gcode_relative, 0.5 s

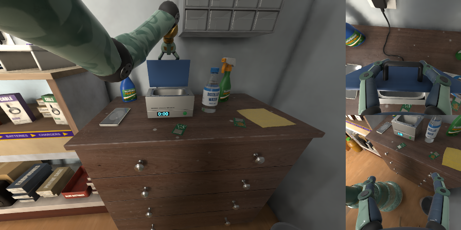R 341 -58 247, 12 76 -64, 98 -19 -4, 83, tips 0 -50 96, 0 49 97. L 505 435 200, 39 39 -84, 71 -71 0, 43, tips 0 29 96, 0 -25 96. Camera 103 60 243, 67 58 -47, 66 -76 0

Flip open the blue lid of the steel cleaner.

T2 G91 G1 X5.2 Y5.3 Z-0.6 A-0.8 B0.7 C-0.2 S52.7
T2 M100 (thumb) 0.0 15.8 1.0
T2 M100 (index) 0.0 -20.4 3.2
